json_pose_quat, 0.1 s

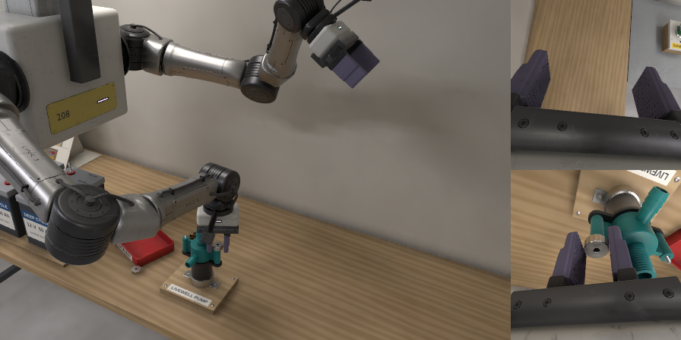R 452 12 155, 0 0 -100, -88 -48 0, 28. L 699 129 593, 82 0 -57, 0 -100 0, 94. Base. Camera 865 -691 808, -37 80 -48, 89 44 5
{"right": {"position": [0.452, 0.012, 0.155], "rotation": [0.000, -0.860, 0.510, 0.000], "gripper": 0.028}, "left": {"position": [0.699, 0.129, 0.593], "rotation": [0.001, 0.886, 0.000, 0.463], "gripper": 0.094}, "base": [0.000, 0.000, 0.000]}

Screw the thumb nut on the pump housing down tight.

{"right": {"position": [0.452, 0.012, 0.156], "rotation": [0.000, -0.955, 0.295, 0.001]}}
